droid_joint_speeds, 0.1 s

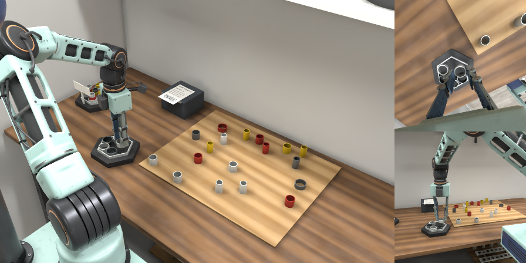R joints -82 49 -57 99 47 60 25, 405 349 78, 0 0 -100, -30 -96 0, 33. Torso joints 298. Base. Camera -261 -518 907, 61 51 -60, 65 -76 1

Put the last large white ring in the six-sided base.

[-0.01, 0.10, -0.02, 0.01, 0.12, -0.03, -0.07, 0.79, 0.004, 0.000, 0.000, 0.00]
